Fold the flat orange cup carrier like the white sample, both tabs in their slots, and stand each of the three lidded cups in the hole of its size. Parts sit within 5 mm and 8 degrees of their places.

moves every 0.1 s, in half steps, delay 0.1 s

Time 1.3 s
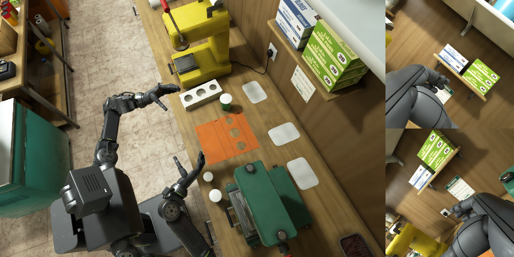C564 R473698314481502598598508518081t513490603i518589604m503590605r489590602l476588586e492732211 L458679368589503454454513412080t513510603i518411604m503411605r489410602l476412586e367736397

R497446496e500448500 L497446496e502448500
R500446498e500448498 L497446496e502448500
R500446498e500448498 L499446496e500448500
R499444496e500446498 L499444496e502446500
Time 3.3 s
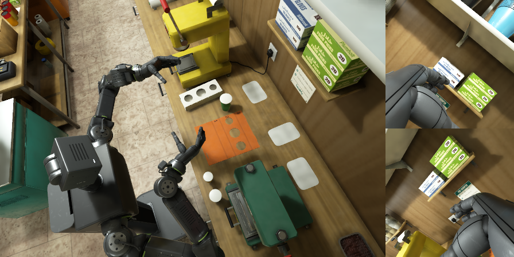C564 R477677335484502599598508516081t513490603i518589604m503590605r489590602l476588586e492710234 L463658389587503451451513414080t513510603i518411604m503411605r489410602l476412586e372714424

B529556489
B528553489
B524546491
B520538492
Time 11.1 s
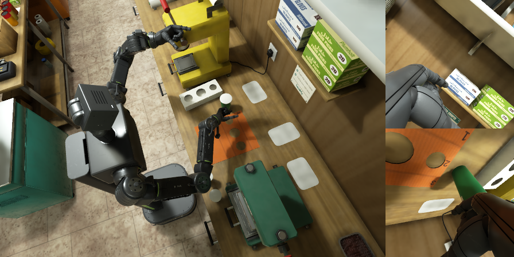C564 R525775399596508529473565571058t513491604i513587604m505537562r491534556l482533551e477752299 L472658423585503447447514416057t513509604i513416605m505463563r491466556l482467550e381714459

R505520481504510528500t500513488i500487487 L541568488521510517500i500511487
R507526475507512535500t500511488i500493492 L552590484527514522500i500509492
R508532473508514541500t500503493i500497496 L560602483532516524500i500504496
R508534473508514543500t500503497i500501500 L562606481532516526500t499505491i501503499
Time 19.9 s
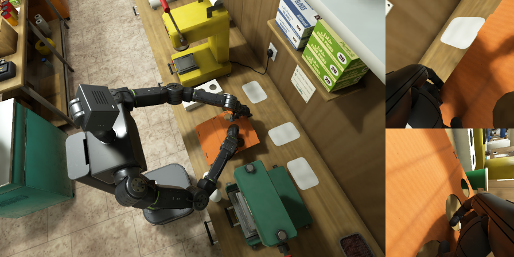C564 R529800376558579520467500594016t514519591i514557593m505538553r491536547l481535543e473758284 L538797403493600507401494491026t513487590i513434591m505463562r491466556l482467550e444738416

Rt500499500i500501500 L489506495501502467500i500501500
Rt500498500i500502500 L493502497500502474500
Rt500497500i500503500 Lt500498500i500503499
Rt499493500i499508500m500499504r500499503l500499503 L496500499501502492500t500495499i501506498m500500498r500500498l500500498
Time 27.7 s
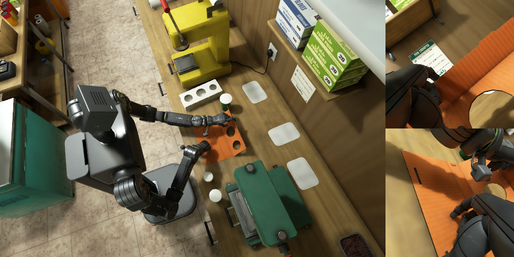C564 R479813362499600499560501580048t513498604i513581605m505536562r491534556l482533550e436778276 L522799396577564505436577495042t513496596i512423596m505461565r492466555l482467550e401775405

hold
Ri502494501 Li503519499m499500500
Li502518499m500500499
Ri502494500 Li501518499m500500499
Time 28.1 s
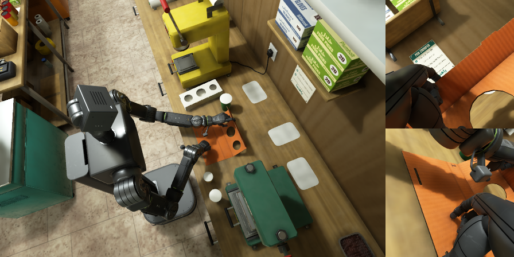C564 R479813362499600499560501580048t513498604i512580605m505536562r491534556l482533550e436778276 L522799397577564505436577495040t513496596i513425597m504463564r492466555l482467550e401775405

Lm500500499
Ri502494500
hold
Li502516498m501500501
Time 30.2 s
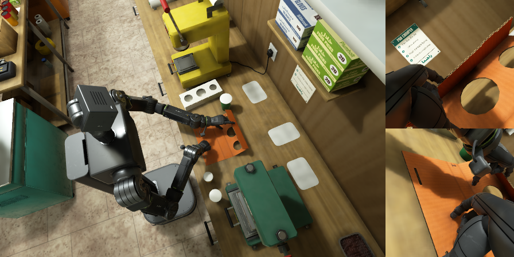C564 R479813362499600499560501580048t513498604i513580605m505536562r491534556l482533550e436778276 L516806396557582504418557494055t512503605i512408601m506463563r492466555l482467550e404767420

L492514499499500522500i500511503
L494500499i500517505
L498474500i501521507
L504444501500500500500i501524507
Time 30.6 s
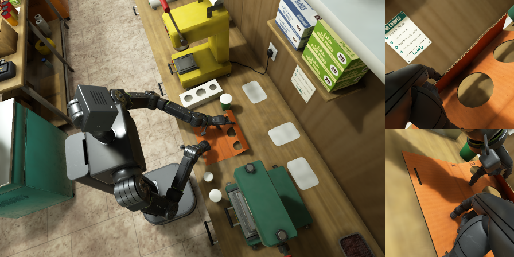C564 R479813362499600499560501580048t513498604i513580605m505536562r491534556l482533550e436778276 L515807396549587503413549493056t512503605i512405599m506463563r492466555l482467550e406765423

L513412504500498502500i501524506
L519394505500494512500i501520504
L531388508497488525500i501515502
L544394510495486535500i501508501
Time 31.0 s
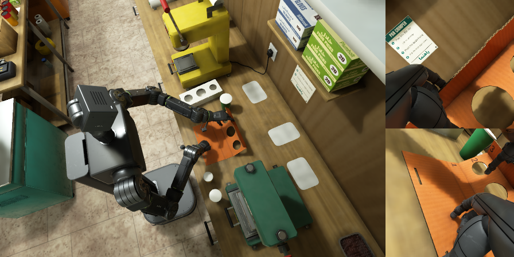C564 R479813362499600499560501580048t513498604i513581605m505536562r491534556l482533550e436778276 L517792396546589504412546491045t512503605i513428606m506463563r492466555l482467550e409760428

L563412513493484539500i500495500
L581434517493484539500i499488499e612428478
L594464523493484535500i499488499
L603492528494484531500i499492499
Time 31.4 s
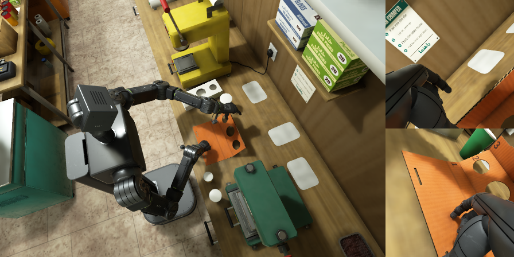C564 R479813362499600499560501580048t513498604i513581605m505536562r491534556l482533550e436778276 L528779399525597504405526481047t512503605i513424606m506463563r492466555l482467550e425749428

L593526531495484523500
L577556533498486514500
L553568531499488508500
L534562523
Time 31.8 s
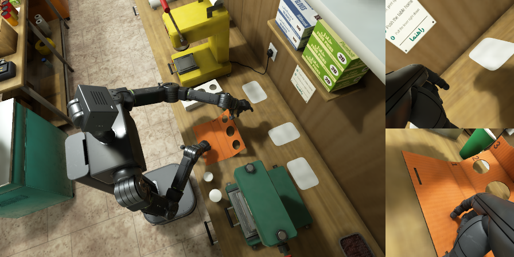C564 R479813362499600499560501580048t513498604i513581605m505536562r491534556l482533550e436778276 L543784404511599503405511473050t512503605i512419606m506463563r492466556l482467550e441741417

L516544516500494500500
Ri501495501 L507524509
hold
hold
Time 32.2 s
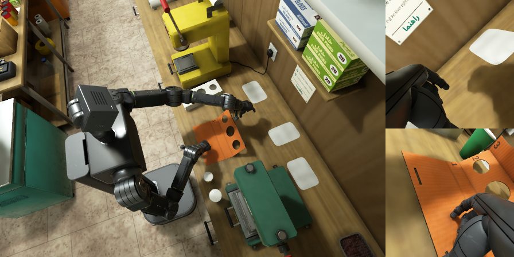C564 R479813362499600499560501580048t513498604i513581605m505536562r491534556l482533550e436778276 L546791407510599503405510470050t512503604i512419606m506463563r492466555l482467550e446740411

L498502500
hold
hold
hold
L500500500
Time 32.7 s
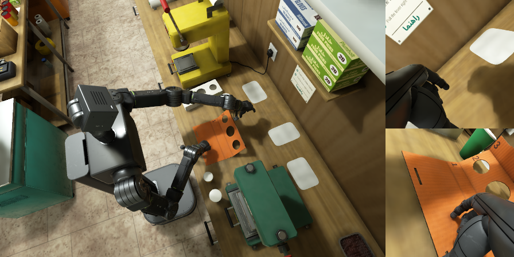C564 R479813362499600499560501580048t513498604i513581605m505536562r491534556l482533550e436778276 L546791407510599503405511469050t512503604i512419606m506463563r492466555l482467550e446740410

L502502502
hold
hold
hold
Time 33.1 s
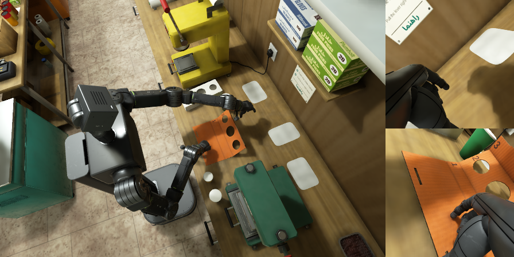C564 R479813362499600499560501580048t513498604i513581605m505536562r491534556l482533550e436778276 L547791407510599503405511470050t512503604i512419606m506463563r492466555l482467550e446740410

hold
Li501499500m499500502
Lt500503500i503496500m499497517
Lt500505499i506494499m499484533
Lt500506499i506494499m500458538
Lt500505499i505496499m501450526
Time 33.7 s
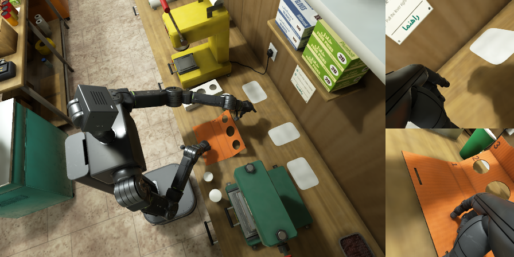C564 R479813362499600499560501580048t513498604i513581605m505536562r491534556l482533550e436778276 L547791407510599503405511469058t512507604i516414605m504457587r492466555l482467550e446740410

Lm501466510
Lm501481501
hold
hold
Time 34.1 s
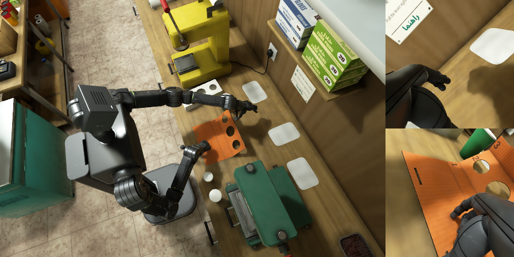C564 R479813362499600499560501580048t513498604i513581605m505536562r491534556l482533550e436778276 L547791407510599503405511469080t512510603i520411604m505412606r492466555l482467550e446740410

R498506498 L498500500t500496501i500503501m500503500
R498500498 Lt500492502i500502501m500502500
R498492498494498501500 L496502499t500485504i500506502m500506501r500500498l500500498
R496486501493496497500 L493504497t500498501i500502501m500499500r500501500l500500499
R492486503491490491500 L490504497t500503499m500501499r500500501l500500501
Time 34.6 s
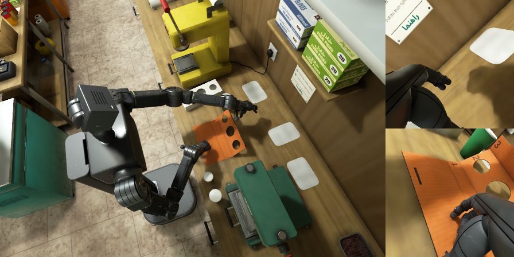C564 R479813362499600498559502580048t513498604i513580605m505536562r491534556l482533550e436778276 L547792407510599503405511469077t512503605i520414605m505414606r492466555l482467550e446740410

R487488506490482483500i500502500 L489504495m500500499r500500501l500500501
R485492508486476476500i499504499 L490504497
R483496510484474472500i499504499 L492506497500500502500
R484496512482472470500 L492506497t500501500
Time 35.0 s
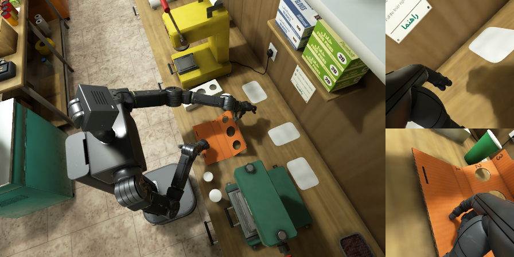C564 R478811363510599491551502586047t513498604i513579605m505536562r491534556l482533550e438778277 L546793407510599503405511470078t512506604i520416606m505415605r492466556l482467550e445741411

R482498513481470468500 L491506495
R481498511481470468500 L491504495
R479498511483470468500 L492504497
R481498511483470468500 L492504497
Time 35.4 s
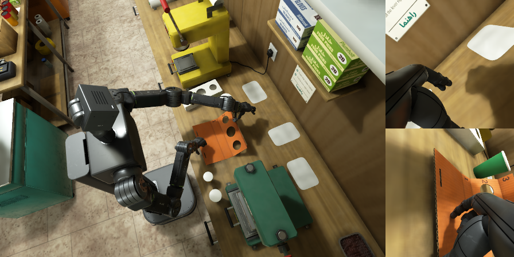C564 R476810365530594484536504593048t513498604i513580605m505536562r491534556l482533550e439778278 L545794406510600503405510469078t512507604i520416606m505415605r492466556l482467550e444742411

R481498511483470468500 L492506497
R481498511481470468500 L492506497
R481500509482472470500 L492506497
R481500509482472470500 L492504497
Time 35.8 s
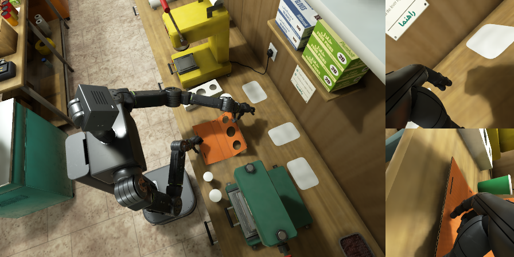C564 R473810367550585482520509597048t513498604i513580605m505536562r491534556l482533550e441777279 L544795406510599503405510469078t512507604i520416606m505415605r492466556l482467550e443743411

R481500509482470470500 L492504497
R481500509483470468500 L492504497
R481500509483470468500 L492506497
R483500508483470468500 L491506495498500502500
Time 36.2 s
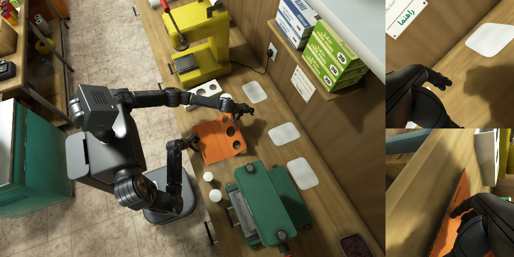C564 R471810369565574483508516598048t513498604i513580605m505536562r491534556l482533550e442777279 L543796406510599503405510470078t512507604i520416606m505415605r492466556l482467550e443744412

R483500508484472470500 L491504495
R487506506486476476500 L491504495
R489512506489482481500 L489502495
R492516503492488489500 L481496495
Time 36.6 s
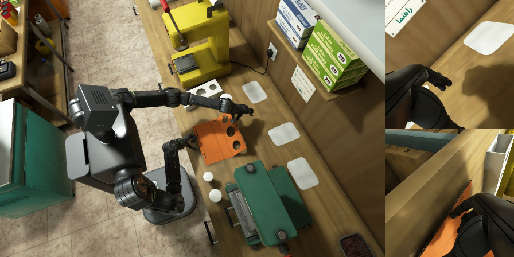C564 R469809370579560488495525597048t513498604i513580605m505536562r491534556l482533550e444776280 L542797405509600502405509469078t512507604i520416606m505415605r492466556l482467550e442744412

R496516501 L471488492
R498514498 L454474486
Ri501501500 L439462480e459512550
R500508498 L426458476500500502500e453510553
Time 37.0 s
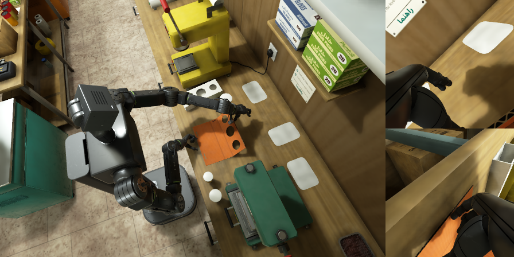C564 R468811371583555491492528596048t513498604i510579604m505536562r491534556l482533550e444776280 L537795404509600502405509469078t512506604i520416606m505415605r492466556l482467550e438746416

Ri504503500 L417462473499500506500e452510549
L411474470497500510500e453512541
Ri505504500 L407484469496500513500t500502499e455512537
Ri506504501 L407498469494500517500
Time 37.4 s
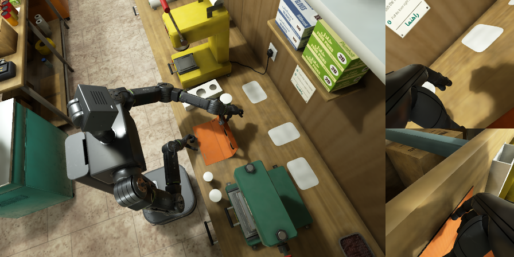C564 R468812371583555492491527596047t513498604i510579604m505536562r491534556l482533550e444776279 L522789399506600502405507469077t512505605i520416606m505415605r492466556l482467550e428749426

L411512470493500521500t500503499e468502529
Ri507505500 L421532473490500528500t500505499e484488527
L432548477490502532500e497478523
Ri508506500 L445558484489502536500t501506498e508476515
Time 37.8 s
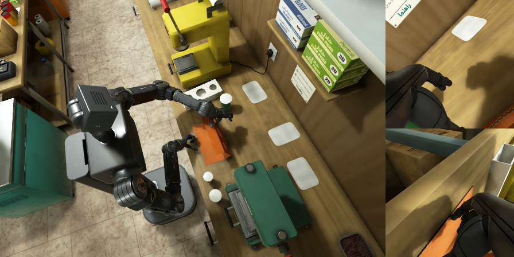C564 R468812371583555492491527596047t513498604i510579605m505536562r491534556l482533550e444776279 L509790395497600498405496469075t512503605i520416606m505415605r492466556l482467550e424749429

Ri508506500 L456558486489500536500t501506498e515478508
Ri508506500 L464552489489500534500t501506498e519478503
Ri509507499 L473544492490500530500e520480499
L481532495493500521500e518482497
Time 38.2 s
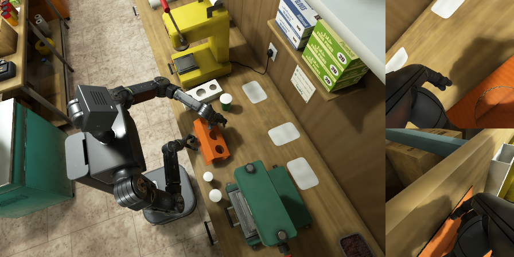C564 R468811371583555492491527596047t513498604i511579605m505536562r491534556l482533550e444777279 L500800392477597492408475470078t513507604i520416606m505415605r492466556l482467550e426745431

Ri509507499 L488524498496500515500e514486498
L494512499497500508500
Ri509507499 L496506499
Lt500501500
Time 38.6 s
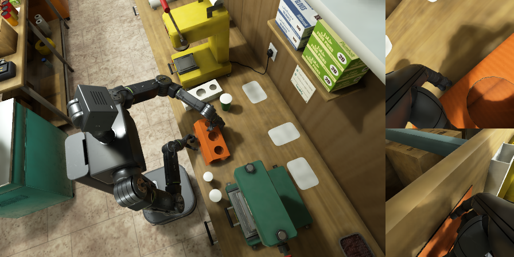C564 R468811371583555492491527596047t513498604i512579605m505536562r491534556l482533550e444776279 L498804391466593489411464471080t513509603i520416606m505415605r492466556l482467550e429743431

Ri510508499 Lt500499500
hold
Lt500498500
Lt500498500
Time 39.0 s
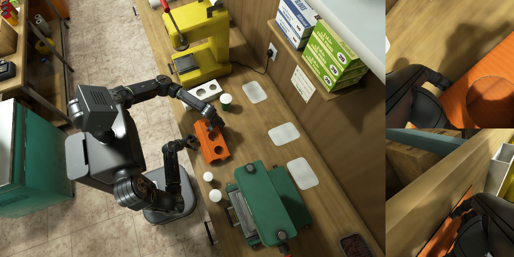C564 R469811371583555492492526596048t513498604i512580605m505536562r491534556l482533550e444776279 L498804391465593488412463472079t513508603i520416606m505415605r492466556l482467550e429743431

Ri510508499 Lt500498500
Lt500496501
hold
hold
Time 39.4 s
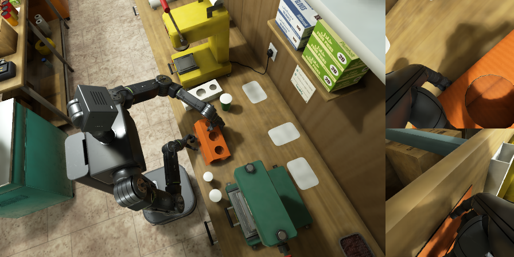C564 R469811371583555492492526596048t513498604i512580605m505536562r491534556l482533550e444776279 L498804391465593488412463472077t513505604i520416606m505415605r492466556l482467550e429743431

Ri510509499
hold
hold
L498500498
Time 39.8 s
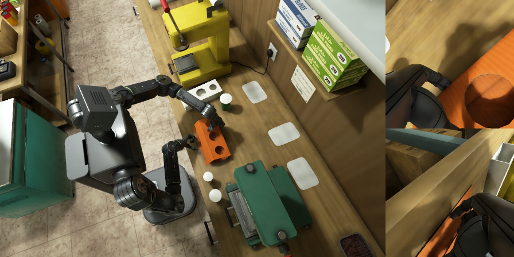C564 R469811371583555492492526596048t513498604i512580605m505536562r491534556l482533550e444776279 L498804391465593488411463472075t513503604i520416606m505415605r492466556l482467550e429743431

R500510498494498501500 L494502499e499494506
R502510498494496503500i511509498 L488500498502500498500e497490510
R502510498494492503500 L481500497501500496500e494486515
R504510497494490503500i511510498 L477498493e492488515
R504510497494488503500 L473496492501500496500e490486518
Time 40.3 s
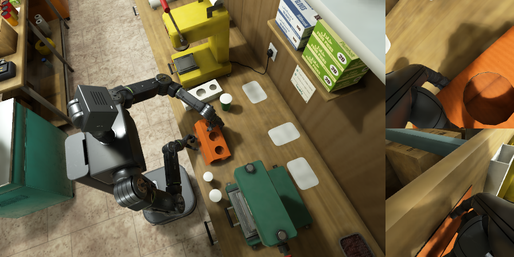C564 R469811371583555494490526596048t513498604i513580604m505536562r491534556l482533550e445776279 L496804391466593489411464471074t513502605i520415606m505415605r492466556l482467550e429741432

R504512497494488503500 L470496490t501501500i500502500e490486518
R504512497494486503500 L468494490500500498500i500504500e492486517
R504512497494486503500 L469496492500500498500i500506501e492488515
R504512497494488503500i510511498 L469498492500500498500i500507501e492488515
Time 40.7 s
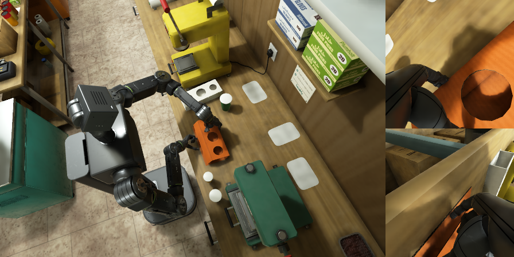C564 R470811371583556501481526595048t513498604i513580605m505536562r491534556l482533550e448774276 L492803389469594489410467471077t513502605i520410604m505414605r492466556l482467550e427738436

R502512498494490503500 L473500492i500508501e495488511
R502510498 L477502493500500500500e499488508
R502510498494496501500i510511498 L483502494t501501500i500505500m500502501e503490504
Ri510512498 Li500505500
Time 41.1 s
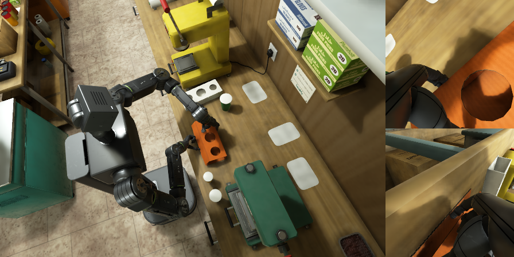C564 R470811371582556505476526594048t514498604i513580605m505536562r491534556l482533550e450774275 L489802388470595490410469470077t513503605i520413604m505412605r492466556l482467550e427736437

R502512498494498501500 Lt500501500m500505501
Lt500499500i499507502m500506501
R500512500t498500500 Li499508503m500507501
R500512500 Lt499502500m500508501
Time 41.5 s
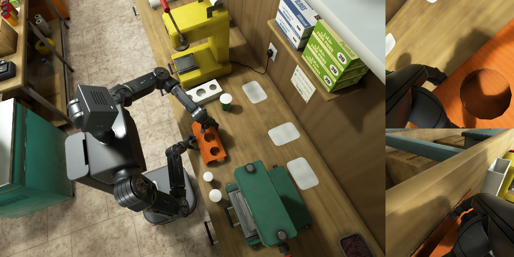C564 R470811371582557506475526593048t514498604i513581605m505536562r491534556l482533550e450773274 L488802388470595490410469470080t514504605i520411603m505411605r492466556l482467550e427735438

Lt499503500i500509503m500509501
R502512500494496501500 L494502499t499503500i500510503
R504512499494492501500t498501500 Lm500509501
R506510499492488503500 L490504497500500500500i499510503
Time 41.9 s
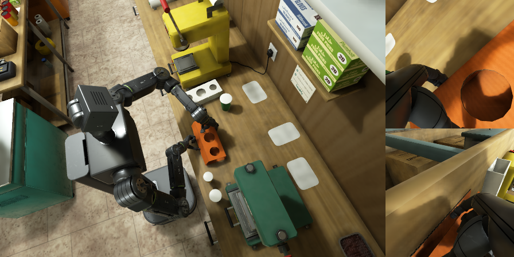C564 R470811371582557507475526593048t514497604i513580605m505536562r491534556l482533550e450773274 L488802388470595490410469470080t513506605i520413604m505413605r492466556l482467550e427735438

R508510499495484505500t497501500i509512498 Lm500509501
R508512499497482505500 L488504498502502498500i499510503
R508514499501484506500i509512497 L488504498
R506516497505488507500 L487506496501500496500i500511502m500509500
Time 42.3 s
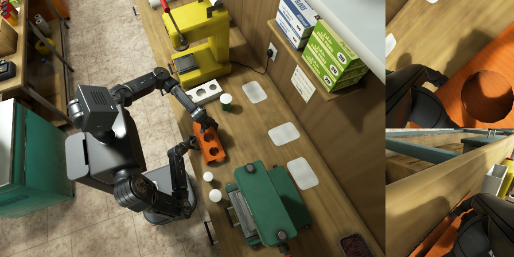C564 R471811371580558514466525591048t514497604i513581605m505536562r491534556l482533550e454771271 L488802388472595491409470470080t513507604i520413605m505414605r492466556l482467550e426735438

R506518497512494510500t495501500 L490506497501500496500i500511502
R504518497514498510500t495501499 L490506497501500496500
R503518495511502508500t494500499 L492504497501502496500
R502516498509504505500
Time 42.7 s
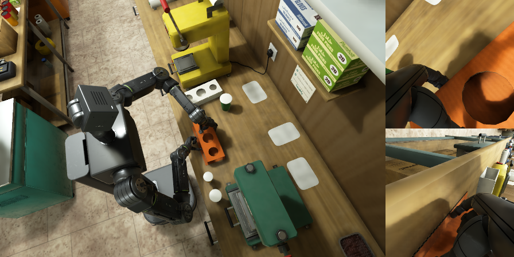C564 R471812371577560522462516591048t514499604i513581604m505536562r491534556l482533550e454770268 L487803388474596492409473470078t513506604i520416606m505416605r492466556l482467550e425736439

R502516500507506503500 Lm500506501
R500514500504506501500 Li500508502
R500514500502506502500t499499500 L495502497498500502500
R498512500500508502500i509507499
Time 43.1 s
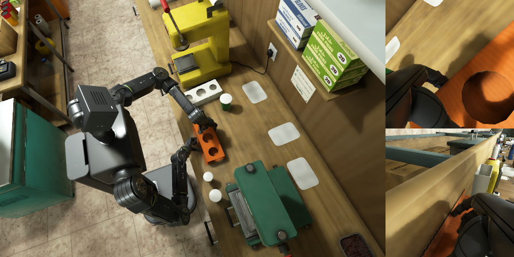C564 R471813371576561523465508593049t510499603i513584604m505536562r491534556l482533550e450772266 L487803388476597492408475470078t513506604i519415606m505416605r492466556l482467550e425736439

R498512500500508502500t501499500i509506499 Lm501505500
R498512500500508502500 Li501507501
Ri508504500 L495502497500500498500
Rt501500501i508503500 L497504496501500494500m501504500
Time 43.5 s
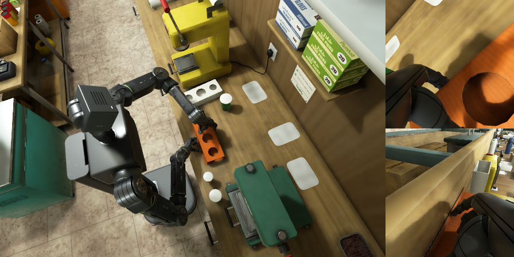C564 R471813370576561522469505595051t511498603i513586604m505536562r491534556l482533550e448773266 L487803388475597492408474470077t513506605i520417606m505417605r492466556l482467550e425736439

Rt502500501i508502501 L498504498503502492500m501503500
R502510502496498501500i508501500 L500504498503502492500i500505501
R502510502496496501500i508500500 L500504498501502494500i500504501m500502500
R504510499496494501500i507500500 Li501503501m500501501
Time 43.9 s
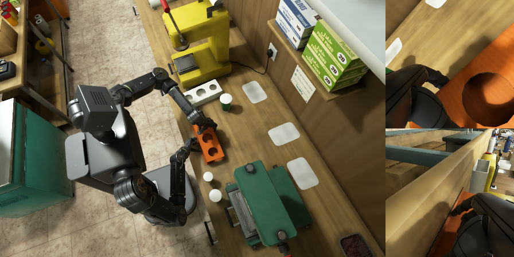C564 R471813371576561523468504595050t512498604i513585604m505536562r491534556l482533550e448773266 L487803388480598494407479469076t513507604i520418606m506418605r492466556l482467550e424737439

R506510499496492501500i507499501 L498504498499500496500
R506510499496490501500i507498501 Li501501500m500499500
R506510499496490501500i507498501 L498504498501500496500i500501500m500499500
Rt497501500i507498501 L498504498501500496500i500501500
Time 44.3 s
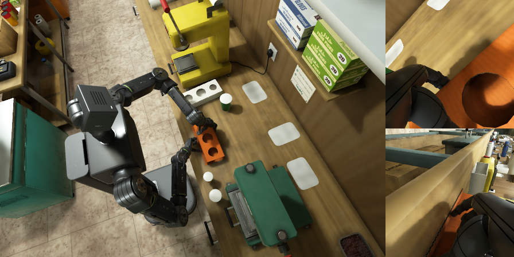C564 R471814371575561526464503593051t515497604i513584604m505536562r491534556l482533550e450772265 L487804388481598493407480469077t512507604i520418606m506417606r492466556l482467550e424737439

R504510497494498499500i507497501 Li500500501m500499500
R502508498492502499500t496502499 L498502498500502500500t501498500m500498499
R498508498490508497500i507496501 L500502500499502504500t501498501i500500501m500498500
R496504501485512494500t495502499i507495501e497508523 L507500503497500510500m500499500
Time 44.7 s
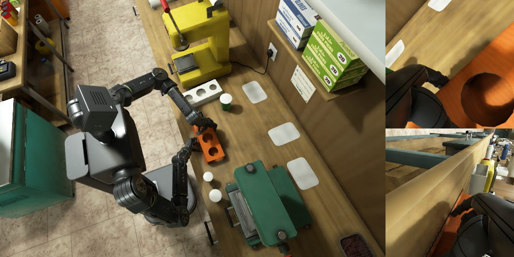C564 R471814371574561526463504593050t514497604i512584604m505536562r491534556l482533550e450772265 L487804388482598494407481470079t512507604i520416606m506415605r492466556l482467550e424737439

R494504501479514491500i507494502 L511496505496500515500i500501500
R494502503472516488500t500500501 L515492506494500517500t501498501
R494500503468516486500t502499501i507493502 L517490506494500517500t501499500i500499499
R496502501470514488500 L517490506494500513500t500501500
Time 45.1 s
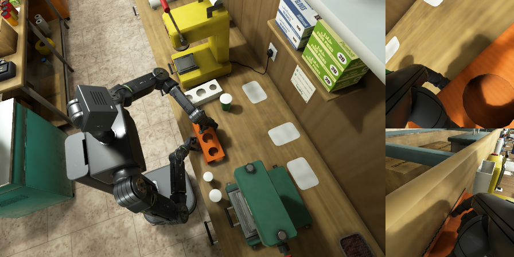C564 R470813371578560517470513595048t510499603i512583604m505536562r491534556l482533550e450773269 L488803388475596492408473470077t513506605i520418607m506415605r492466556l482467550e426736438

R498504498475512492500i507493502 L512492502495500511500
R501506496 Li500496499
hold
L502498498
